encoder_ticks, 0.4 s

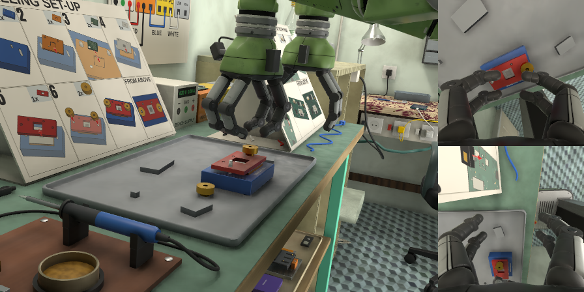R joints 1 -28 53 80 131 133 -50, 412 -204 84, 0 0 -100, -100 0 0, 94, tips 18 -55 146, 18 55 147, -18 55 147, -18 -55 147. L joints -29 -7 47 61 135 126 -132, 452 -10 76, 0 0 -100, -45 -89 0, 30, tips 18 23 130, 18 -23 131, -18 -23 130, -18 23 131. Torso joints 809. Base. Camera 231 619 222, 37 -90 -24, -91 -40 8
2059,1730,2655,2959,3535,3563,1479,94,18,-55,146,18,55,147,-18,55,147,-18,-55,147,1715,1973,2579,2745,3588,3484,546,30,18,23,130,18,-23,131,-18,-23,130,-18,23,131,809,0,0,2048

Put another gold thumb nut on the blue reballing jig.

2059,1730,2655,2959,3535,3563,1479,94,18,-55,146,18,55,147,-18,55,147,-18,-55,146,1743,1991,2524,2799,3564,3520,997,30,19,24,131,18,-24,130,-18,-23,130,-18,23,131,809,0,0,2048
